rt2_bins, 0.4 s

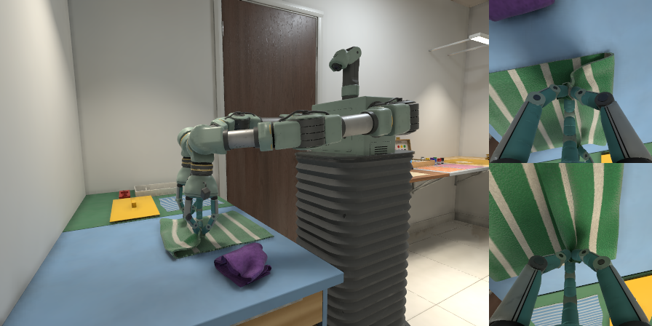R 666 -108 852, 8 0 -100, 73 -68 6, 3, tips 0 -8 147, 8 6 148, -10 5 149. L 680 75 852, 8 0 -100, 94 34 7, 5, tips 0 8 147, 10 -6 147, -9 -8 146. Base. Camera 855 727 1104, -43 -89 -11, -90 44 -2

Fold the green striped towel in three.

0 121 123 117 128 135 127 255 128 107 139 152 142 145 106 141 144 121 133 117 128 136 128 255 128 149 139 150 115 144 109 117 142 128 128 128
